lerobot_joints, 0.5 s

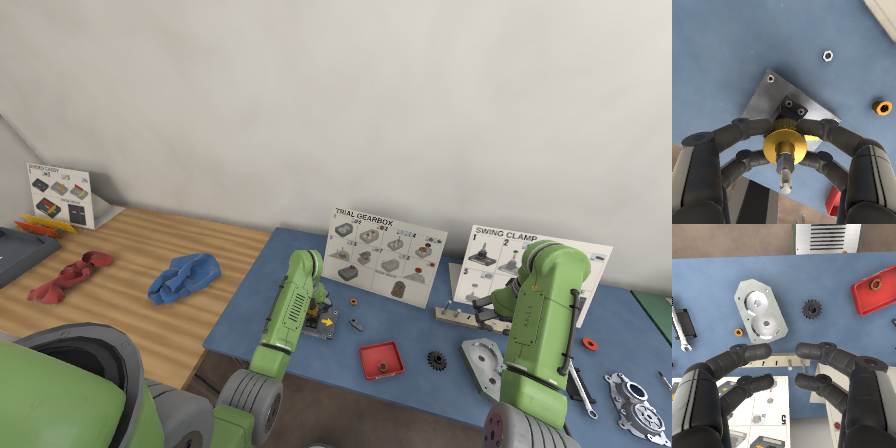R joints 15 -14 83 47 113 156 8, 486 -306 230, 0 0 -100, 0 100 0, 22, tips 18 -19 131, 18 19 130, -18 19 130, -18 -19 131. L joints 0 -14 53 63 135 126 -102, 484 196 77, 1 0 -100, 54 -84 1, 22, tips 19 19 131, 18 -19 131, -18 -19 131, -18 21 131. Torso joints 836. Base. Camera 115 21 839, 72 18 -67, 24 -97 0
{"right_j1.pos": 15.1, "right_j2.pos": -14.4, "right_j3.pos": 83.1, "right_j4.pos": 47.1, "right_j5.pos": 112.8, "right_j6.pos": 156.3, "right_j7.pos": 7.6, "right_grip.pos": 17, "right_thumb_x.pos": 18.4, "right_thumb_y.pos": -19.2, "right_thumb_z.pos": 130.8, "right_index_x.pos": 18.4, "right_index_y.pos": 18.8, "right_index_z.pos": 130.5, "right_middle_x.pos": -18.4, "right_middle_y.pos": 18.8, "right_middle_z.pos": 130.5, "right_ring_x.pos": -18.4, "right_ring_y.pos": -19.0, "right_ring_z.pos": 130.5, "left_j1.pos": -0.3, "left_j2.pos": -14.1, "left_j3.pos": 52.8, "left_j4.pos": 63.4, "left_j5.pos": 135.1, "left_j6.pos": 126.5, "left_j7.pos": -102.0, "left_grip.pos": 17, "left_thumb_x.pos": 19.1, "left_thumb_y.pos": 19.3, "left_thumb_z.pos": 130.8, "left_index_x.pos": 18.4, "left_index_y.pos": -18.7, "left_index_z.pos": 131.2, "left_middle_x.pos": -18.4, "left_middle_y.pos": -19.2, "left_middle_z.pos": 131.1, "left_ring_x.pos": -18.4, "left_ring_y.pos": 20.5, "left_ring_z.pos": 131.0, "t1.pos": 835.8, "forward.pos": 0.0, "left.pos": 0.0, "turn_left.pos": 0.0}

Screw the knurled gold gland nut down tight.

{"right_j1.pos": 15.2, "right_j2.pos": -14.5, "right_j3.pos": 83.2, "right_j4.pos": 47.2, "right_j5.pos": 112.8, "right_j6.pos": 156.3, "right_j7.pos": 7.6, "right_grip.pos": 17, "right_thumb_x.pos": 18.4, "right_thumb_y.pos": -19.6, "right_thumb_z.pos": 131.0, "right_index_x.pos": 18.4, "right_index_y.pos": 18.8, "right_index_z.pos": 130.4, "right_middle_x.pos": -18.4, "right_middle_y.pos": 18.8, "right_middle_z.pos": 130.4, "right_ring_x.pos": -18.4, "right_ring_y.pos": -19.3, "right_ring_z.pos": 130.4, "left_j1.pos": -0.3, "left_j2.pos": -13.7, "left_j3.pos": 53.1, "left_j4.pos": 62.4, "left_j5.pos": 134.9, "left_j6.pos": 127.1, "left_j7.pos": -104.0, "left_grip.pos": 20, "left_thumb_x.pos": 19.2, "left_thumb_y.pos": 21.4, "left_thumb_z.pos": 130.9, "left_index_x.pos": 18.4, "left_index_y.pos": -20.7, "left_index_z.pos": 131.3, "left_middle_x.pos": -18.4, "left_middle_y.pos": -21.1, "left_middle_z.pos": 131.3, "left_ring_x.pos": -18.4, "left_ring_y.pos": 21.5, "left_ring_z.pos": 131.1, "t1.pos": 835.9, "forward.pos": 0.1, "left.pos": -0.1, "turn_left.pos": 0.0}
